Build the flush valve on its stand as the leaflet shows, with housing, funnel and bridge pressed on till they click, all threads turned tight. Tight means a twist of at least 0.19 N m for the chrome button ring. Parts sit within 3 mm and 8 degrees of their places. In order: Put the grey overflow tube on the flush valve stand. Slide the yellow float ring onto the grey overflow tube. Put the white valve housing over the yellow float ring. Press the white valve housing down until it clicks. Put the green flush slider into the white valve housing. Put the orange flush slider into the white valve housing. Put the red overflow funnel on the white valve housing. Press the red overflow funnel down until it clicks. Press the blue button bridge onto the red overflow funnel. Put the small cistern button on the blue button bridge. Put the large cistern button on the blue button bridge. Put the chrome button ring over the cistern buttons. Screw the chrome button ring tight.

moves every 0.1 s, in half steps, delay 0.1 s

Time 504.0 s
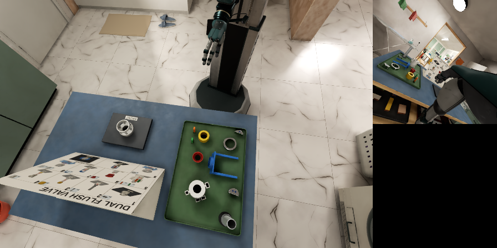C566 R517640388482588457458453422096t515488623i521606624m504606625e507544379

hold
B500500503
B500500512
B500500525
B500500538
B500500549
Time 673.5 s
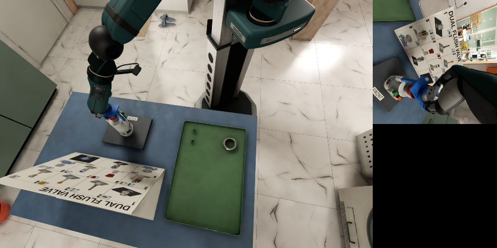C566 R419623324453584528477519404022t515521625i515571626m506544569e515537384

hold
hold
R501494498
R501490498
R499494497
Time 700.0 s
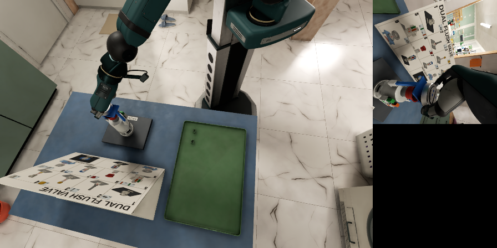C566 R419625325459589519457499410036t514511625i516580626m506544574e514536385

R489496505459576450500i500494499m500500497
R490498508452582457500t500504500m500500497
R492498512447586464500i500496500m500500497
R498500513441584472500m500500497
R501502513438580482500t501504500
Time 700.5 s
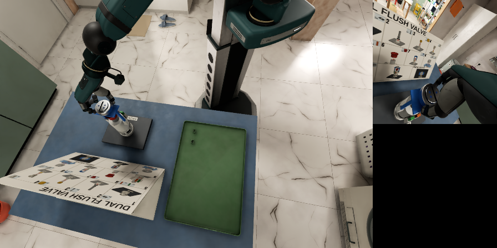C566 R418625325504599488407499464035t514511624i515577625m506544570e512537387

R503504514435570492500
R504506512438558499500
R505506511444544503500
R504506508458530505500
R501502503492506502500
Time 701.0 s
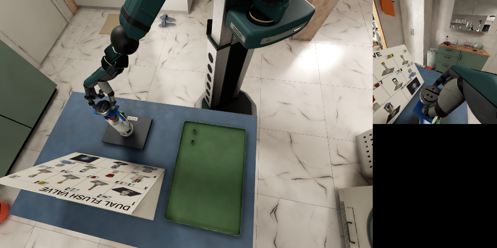C566 R418625326488578438402500518034t514511624i515578626m507544568e515533391

R497498498527482496500t501502500i500497500
R494494491551462496500t500501500i500499500
R495494489560448497500t499499500i500501500
R496496488564436505500t498497500i500504500
R499496487563424514500t499495500i500506500
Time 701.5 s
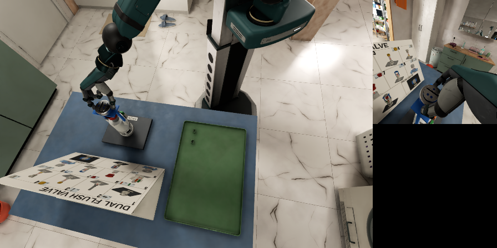C566 R418625326503594466401499490036t515510625i515578626m507544568e512536388

R503496488560416522500t499495500i500508500m500500503
R506498487556414531500t500499500i500505500m500500504
R510500490550416541500t501501500m500500504
R513502492543420546500t501504500i500496500m500500504
R514502497536430551500t501504500i500496500m500500502
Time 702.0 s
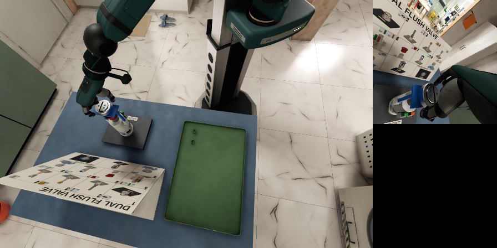C566 R418625325479597515437499422043t514507625i515586626m506544572e513537385

R513504499529440554500t500504500
R512504501521454551500t500503500i500496500
R509504501513470541500t500503500i500496500
R502502501503494507500t500503500i500495500
R494498498492520473500t500503500i500499500
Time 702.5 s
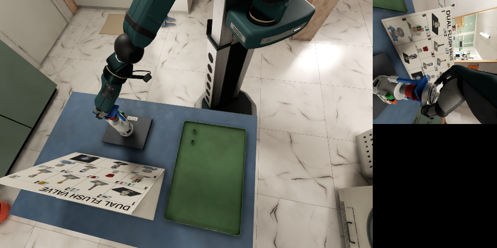C566 R419625325436575516475500403035t515512625i515580626m506544574e517533386

R488496499481538453500t500499500i500499500
R487496501476552447500t501503500i501496500m500500499
R488494504467566446500m500500497
R489496505459576450500t501505499i500496499
R493498507453582458500i500496499m500500497
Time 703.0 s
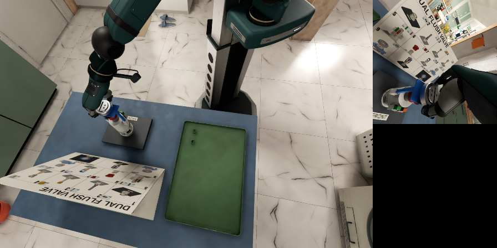C566 R418625325482597514434499425035t514511625i516578626m507544572e512539385

R493498510447586464500t502505500m500500497
R497500512440586474500t503505500
R500500514436580483500
R503502514437570493500
R504504512438558499500
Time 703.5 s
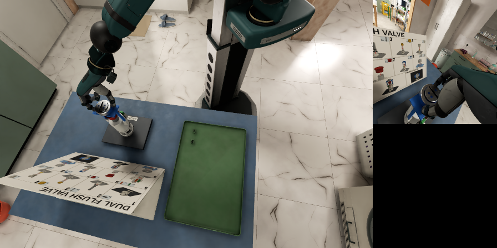C566 R418625326502593464400499492034t514512624i515578625m507544569e513535389

R503506509444544503500
R504506508455532506500
R504502505472518505500
R501500503
hold
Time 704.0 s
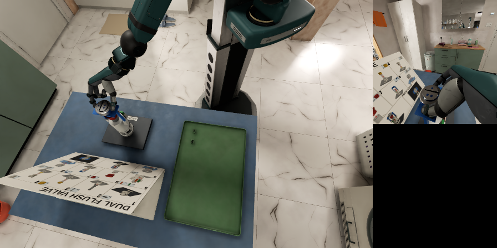C566 R418625326484572432403500523034t515512624i515578625m507544569e515533391

hold
R497498498519488496500t502503500i500497500
R495496494541474494500t501501500i500499500
R494494491552462494500t499499500i500501500
R495494489560450497500t499497500i500504500
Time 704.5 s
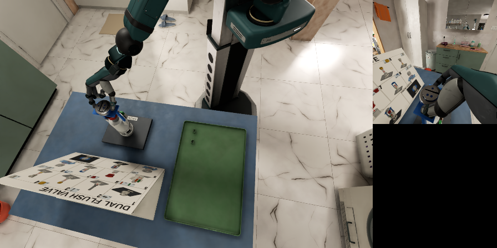C566 R418625326493584446401499511035t516511624i515578625m507544569e514534390

R496496488564436505500t499496500i500506500
R499496487563426514500t499496500i500507500m500500502
R503496488559418523500t499498500m500500504
R508498488556414531500t500501500i500502500m500500504
R511500491551416539500m500500503
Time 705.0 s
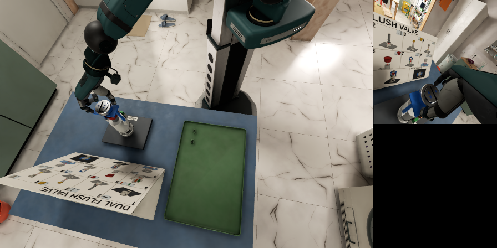C566 R418625325498600501416499446043t515506624i515586625m507544572e511539386

R512502493543420546500t500505500i500494500m500500502
R512504496537430552500t500505500
R514504497529442554500i500495500
R512504501521456551500t500504500i500495500
R507504500513470541500t500499500i500495500
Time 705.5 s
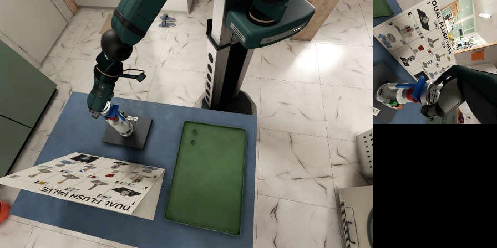C566 R419625325446582518467500406035t515511624i515580625m506544574e517534386

R500502500503494507500t500499500i500499500
R496498499492518473500t500503500i501497500m500500499
R490496500481538453500m500500497
R487496501476552447500t500505500i500496500
R488496504467564446500i500495500m500500497
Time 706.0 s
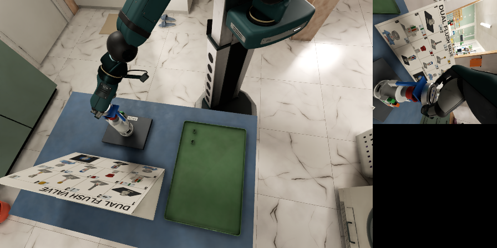C566 R419625325459589519456499410034t515512624i516578625m507544572e514536385

R489496505459576450500t501504500m500500497
R490498508452584457500
R492500512447586464500
R497500512441584472500
R501502513438580482500
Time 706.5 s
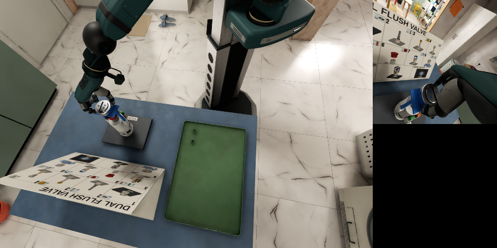C566 R418625325504599488407499464034t514512624i515578626m507544569e512538387

R503504514435570492500
R504506512438558499500
R505506511444544503500
R504504508457530507500
R499502502492506502500
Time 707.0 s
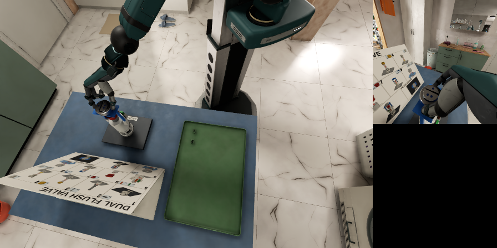C566 R418625326488578438402500518034t514512625i515578626m507544569e515533391

R496498495528482495500t502503500i500497500
R494494491551462496500t500501500i500499500
R495494489559448499500t499499500i500501500
R496496488563436504500t498497500i500504500
R499496487564426512500t498495500i500506500
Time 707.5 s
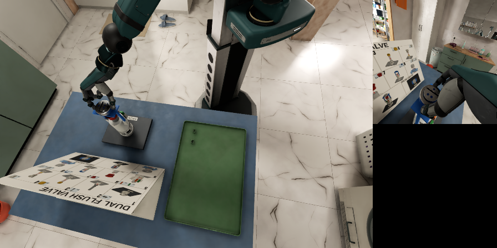C566 R418625326502594466401499490036t515510625i515578626m507544569e512536388

R503496488560416522500t499495500i500508500m500500502
R508498488556412531500t500499500i500505500m500500504
R511500491550416541500t501501500m500500504
R512502493542420548500t501504500i500497500m500500504
R512504496537430552500t501504500
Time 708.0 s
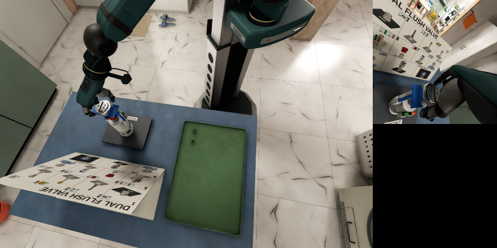C566 R418625325479597515437499422043t515507625i515586626m507544573e513537385

R512504496529442554500t500504500
R510504500521456551500t500503500i500496500
R508504503515470539500t500503500
R502502501503494507500t500503500i500496500
R496498499491520474500t500503500i500495500
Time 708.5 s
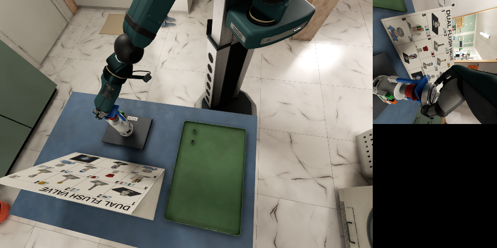C566 R419625325436575516475500403035t515512625i515580626m507544575e517533386

R490496500481538453500t500499500i500494500
R487496501476552447500t501502500i500497500m500500499
R488496504467564446500t501504499i500497499m500500497
R488496507460576449500t501506499i500496499
R490498508453584456500m500500497
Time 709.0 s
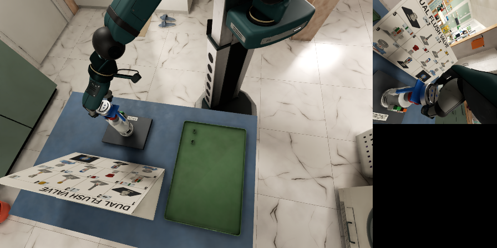C566 R418625325482597514435499424034t514512624i515579626m507544573e512539385

R493498510446588466500i501495500m500500497
R497500512442584475500m500500497
R500502514438580482500t502504500
R503504514436570490500
R504504512438558499500
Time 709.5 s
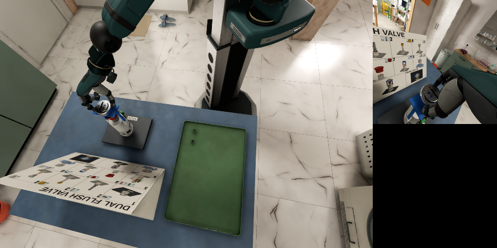C566 R418625326502593464400499493034t514512624i515578626m507544569e513535389

R503506509444544503500
R503506507457530507500
R500502500492504502500
R496496495528482495500t502504500i500497499
R494494491549462495500t500501500i500499500
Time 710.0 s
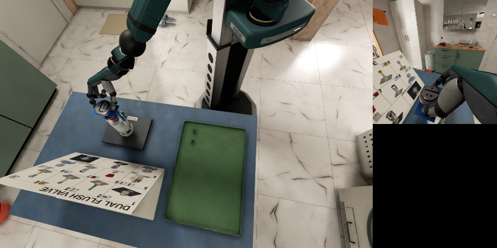C566 R418625326489578439402499517034t515511624i515578626m507544569e514533390

R495494489559448499500t499499500i500502500
R498494489564436505500t498497500i500504501
R499496487564426512500t499495500i501506500
R503498488560418522500t500495500i500507500m500500503
R506500487556412531500t501499500m500500504
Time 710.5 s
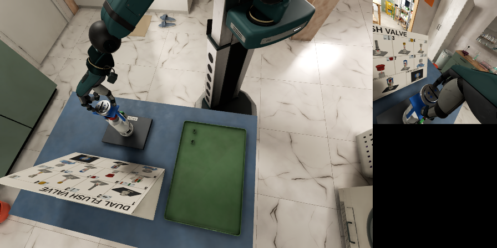C566 R418625325503599490408499461041t514507624i516583626m507544569e511539386

R510500490550414541500m500500504
R512500493543420546500t501506500i500496500m500500503
R514502497536430551500t500506500i500496500
R513506499529442554500t500505500
R512506501521456551500t500504500i500496500
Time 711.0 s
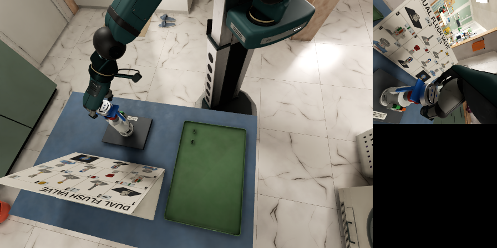C566 R419625325456588519459499409037t515511624i515583626m507543574e516535386

R509504501514468543500t500499500i500496500
R504502501509482526500i500495500
Ri500495500
Rt500504500i500497499
Rt500505500i500497499m500500497
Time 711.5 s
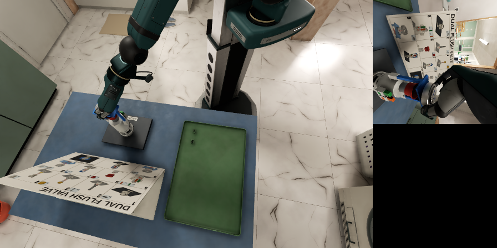C566 R419625325432572516478501402036t515510624i515578626m507543574e518533386

R500500500498502496500t500506500i500496499
R497498501494512481500t500504500m500500497
R493496500488526465500m500500497
R490494500481540453500
R490494500476552447500
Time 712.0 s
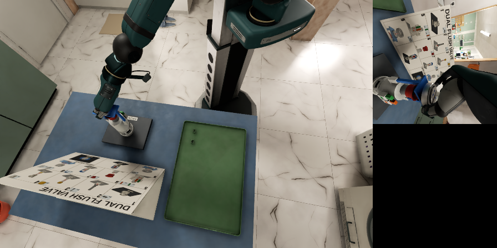C566 R419625325449584519465499406034t514512624i515578625m507544570e516535386

R489496502468564447500
R487498505461576451500
R490498508452582457500
R493500510446588466500
R497500512442584475500
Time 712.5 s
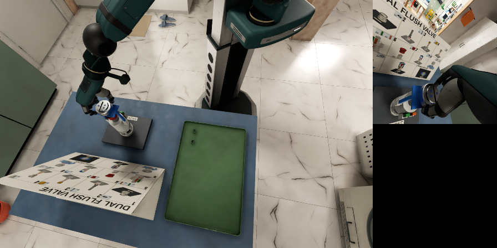C566 R418625325500600499414499449034t514512624i515578625m507544569e511539387

R500502514438580482500
R503504514436570490500t503505500m500500499
R504506512438558499500
R505506511443544505500
R503504507457530507500
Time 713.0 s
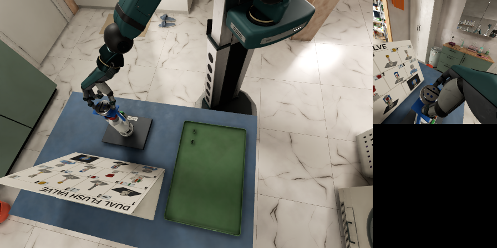C566 R418625326492583444401499512034t515512624i515578625m507544568e514533391

R499502502493506500500
R496498495528482495500t501503500i500497500
R494494491549462495500t500501500i500499500
R495494489559448499500t499499500i500501500
R496496488564436505500t499497500i500504500
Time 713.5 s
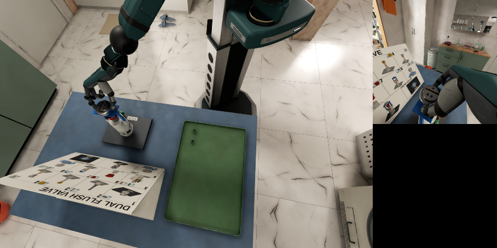C566 R418625326498589455400499501035t516511625i515578625m507544568e513535389

R499496487564424512500t499495500i500506500
R503496488560418522500
R508498488556414531500t499499500i500504500m500500502
R510500490550414541500t500501500m500500504
R510502492543420546500t500505500i500494501m500500506
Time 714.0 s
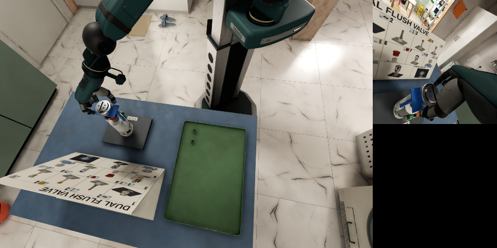C566 R418625325490599510426499433042t515507625i515584625m507543569e512538385

R512504496536430551500i500494501
R514504497529440554500t500504500
R512504501521456551500t500503500i500494500
R508504503513470541500t500498500i501497500
R502502501503494507500t500502500i501494499m500500499
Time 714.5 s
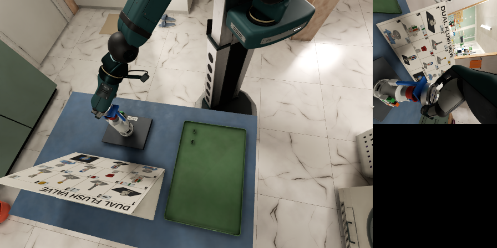C566 R419625325439577517473500404035t515511625i514579626m507543574e517533386

R496498499492518473500m500500497
R490496500481538453500t500504500i500494499
R489494502476552447500m500500497
R489494505467564446500m500500497
R488496507459576450500
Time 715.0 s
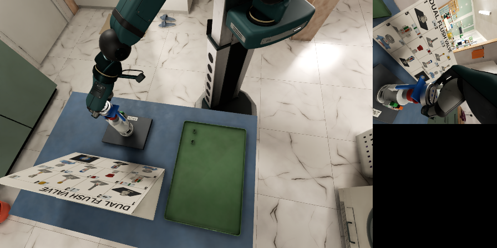C566 R418625325471594518446500416034t514511625i515577625m507544571e513538385

R492498509452584457500t501503500
R495500511447588464500m500500499
R497502512442584475500
R500502514438578484500
R503504514436570490500
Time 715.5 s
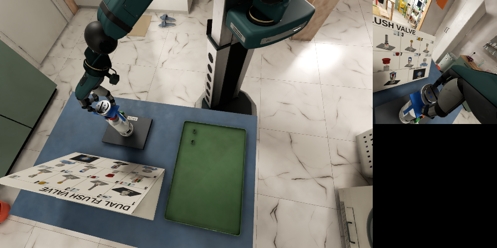C566 R418625326504597476402499478035t514511625i514577625m507544568e512536389

R504506512438558499500
R506506509444544503500
R505504506457530507500
R502502501492506502500
R498498496528482495500t502503500i501497500
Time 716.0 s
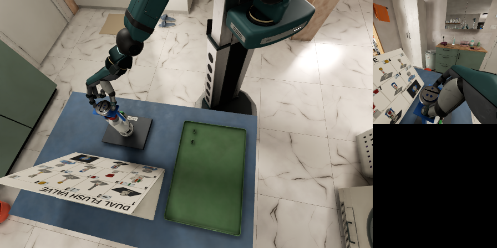C566 R418625327486575435402499521035t514511625i515577625m507544568e514533391

R496494492549462495500t500501500i500499500
R495494489559448499500t499499500i500501500
R497494486564436505500t499497500i500503500
R500496486564426512500t499495500i500505500
R503498488560418522500
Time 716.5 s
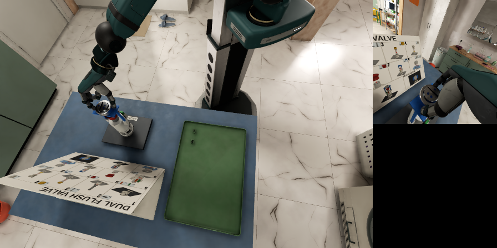C566 R418625326504598479403499475038t515509625i514579625m507544568e511538387

R505498489556412531500t500499500i500506500m500500502
R510498490550414541500t500502500m500500504
R513502492542420548500t501504500i501495500m500500506
R514504497536430551500i501495500
R513504499529442554500t500503500
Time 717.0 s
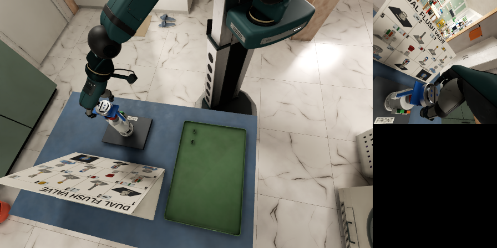C566 R419625325468593518449499414039t515508625i515582626m507543573e515536385

R510504500521454551500t500503500i500495500
R509504501513470541500
R502502501503494507500t500503500i499500500
R494498501492518473500t500503500i500501500
R490496500481538453500t500502500i500496500m500500499
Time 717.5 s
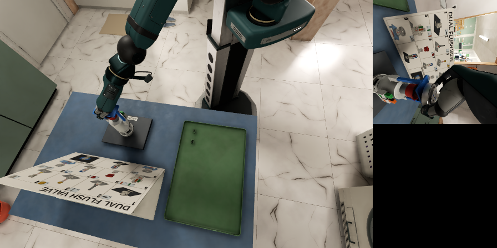C566 R419625325440578517472500404035t515511625i515580626m507544574e517534386

R487494501474552446500i501494500m500500497
R489494502467564446500
R489496505461576451500t502504499i501495499m500500497
R492498509452582457500i500495499m500500497
R493498510447586464500m500500497
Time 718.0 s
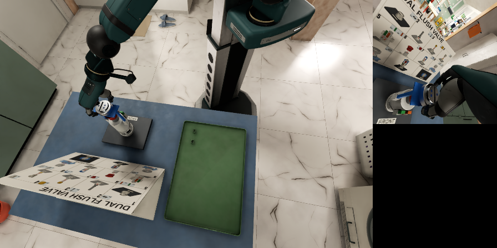C566 R418625325492599508424499436035t514511624i515578625m507544571e511539386

R497500512440584474500t502504500
R500502514438580482500
R503502514436570490500
R504504512438558499500
R505504511443544505500
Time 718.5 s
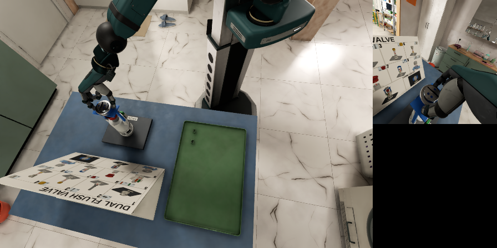C566 R418625326498588453400499504035t514511624i515577625m507544569e514534390

R504504508454532507500
R504504505473516504500
hold
hold
R500500500500500500500
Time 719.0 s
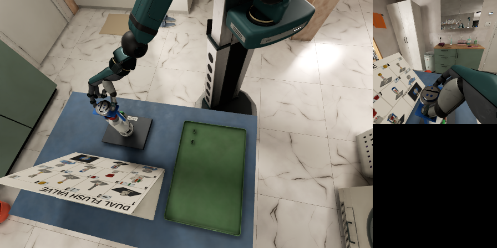C566 R418625326484572433403500523034t515511624i515577625m507544569e514533391

R500500500503498499500i500497500
R497498498519488496500t500501500i500499500
R496496495538476494500t500499500i500501500
R496494492551462496500t499497500i500503500
R495494489559450499500t499495500i500505500
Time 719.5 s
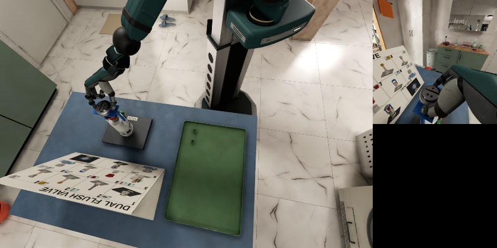C566 R418625326496587451400499506037t515510624i515579625m507544569e514534390

R496494488564436505500t499495500i500508500m500500503
R499494487564426512500t500498500i500505500m500500504
R503498488560418522500t500501500m500500504
R506500487556414531500t501502500m500500503
R510500490550414541500
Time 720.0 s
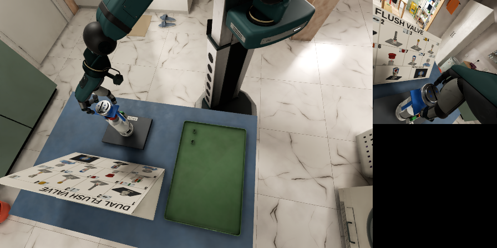C566 R418625325495600506421499439043t515507624i515585625m507543573e511539386

R512500493543420546500t500505500i500495500
R514502497537430552500t500505500
R513504499529442554500i500495500
R510504500521456551500t500504500i500495500
R507504500513470541500t500499500i500495500
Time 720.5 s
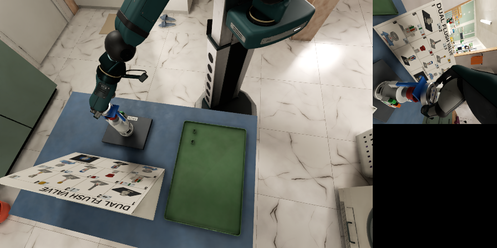C566 R419625325442580518470500405035t516511624i515580625m507543574e517534386

R502502501503494507500i500499500
R496498499492518473500t499503500i501497500m500500499
R490496500483538454500t500504500i501496500m500500497
R487496501476552447500t500505500
R489496502467566446500i500495500m500500497
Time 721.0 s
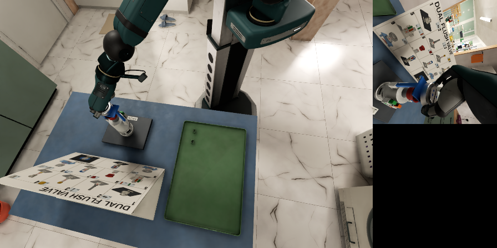C566 R419625325465592519452499412034t515512624i515578626m507544571e514536385

R489496505459576450500m500500497
R490498508453582458500t502504500
R492500512447586464500t502505500
R497502512440586474500
R500502514436580483500
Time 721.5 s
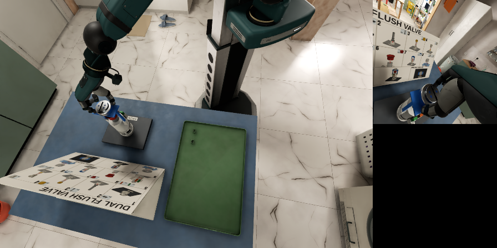C566 R418625325504598482404499471034t514512624i515578626m507544569e512538387

R503504514436570490500
R504506512438558499500
R503506509444544503500
R503504507458530505500
R500502500492506502500
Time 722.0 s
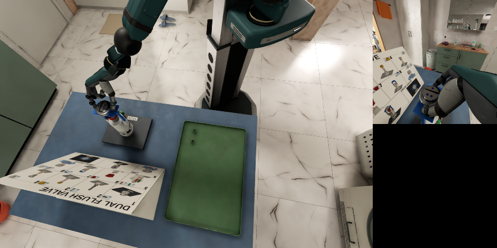C566 R418625326487575436402500520034t514512624i515578626m507544569e514533391

R496498495528482498500t502504500i500497500
R496496492551462496500t500501500i500499500
R495494489560448497500t499499500i500501500
R496494488564436505500t498497500i500504500
R499496487563426514500t499495500i501505500
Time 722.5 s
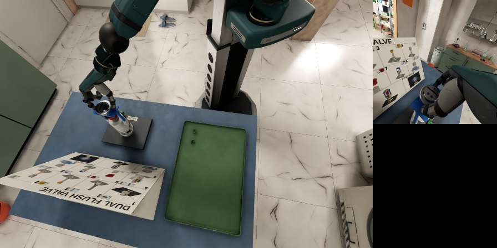C566 R418625326504596473402499482037t515510625i515579626m507544569e512536388

R503498488560418522500t499494500i500508500m500500503
R506498487556414531500t500498500i500505500m500500504
R510500490550414541500t501501500m500500504
R512502493545420548500t501504500i500497500m500500503
R514502497536430551500i500498500
